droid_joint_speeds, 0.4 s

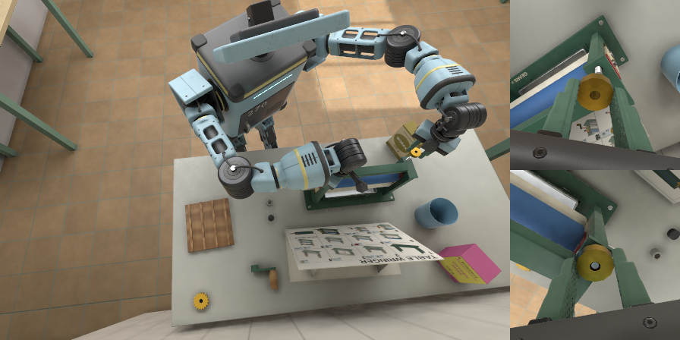R joints 115 14 -87 81 -80 98 -127, 490 -37 1140, 0 0 -100, 24 -97 0, 34. L joints 126 26 -108 56 -69 96 131, 596 256 1180, -1 0 -100, 97 23 -1, 32. Torso joints 493. Base. Camera 577 -403 1962, -31 21 -93, 60 80 -2

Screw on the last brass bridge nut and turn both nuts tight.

[0.00, 0.00, 0.00, 0.00, 0.00, 0.00, 0.00, 0.76, -0.06, 0.01, -0.01, 0.03, -0.02, -0.07, 0.05, 0.78, 0.000, 0.000, 0.000, 0.000]
